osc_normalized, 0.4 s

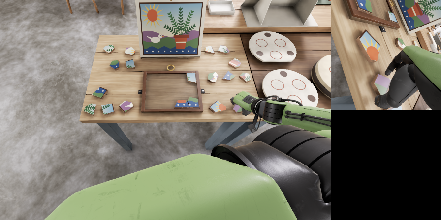R 324 -437 22, 7 -30 -95, 96 28 -1, 33, tips 15 14 125, 15 79 125, 6 43 75, -10 40 66. Base. Head -17 64. Camera 109 -19 683, 42 -13 -90, -30 -95 0

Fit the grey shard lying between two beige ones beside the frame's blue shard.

[-0.002, -0.003, -0.028, -0.001, -0.017, 0.000, 0.58, 0.000, 0.039, 0.000, 0.000, -0.046, 0.000, 0.000, 0.000, 0.000, 0.000, 0.000, 0.000, 0.000, 0.000, 0.000, 0.000, 0.000]
